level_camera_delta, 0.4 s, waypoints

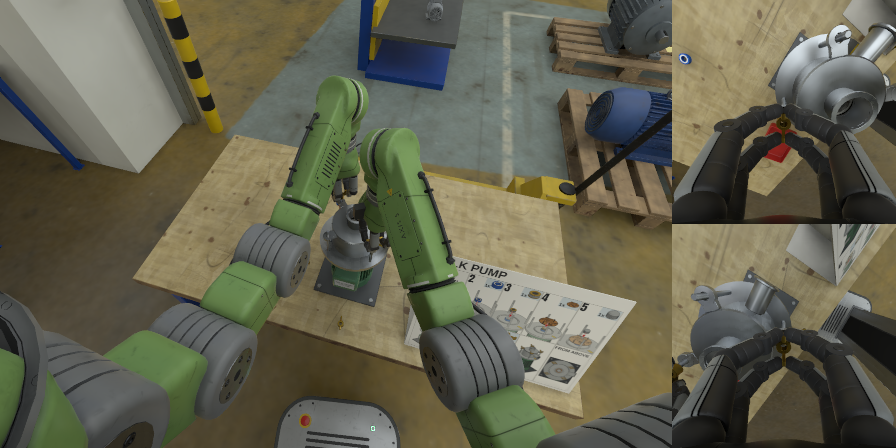R 85 600 365, 0 100 0, 26 -1 -97, 0, tips 19 -8 146, 18 8 147, -18 7 146, -18 -8 146. L 12 601 502, 1 100 0, 26 -1 -96, 0, tips 18 7 147, 18 -9 147, -18 -8 147, -18 8 146. Base. Head 6 56. Camera 1648, 0 83 56, 100 0 0

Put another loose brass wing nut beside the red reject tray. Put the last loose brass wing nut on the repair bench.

R499498500500501500501t500506497i500490496m500493497r500509496 L495474499500504501500t500494497i500510496m500509496r500493497 B500500500
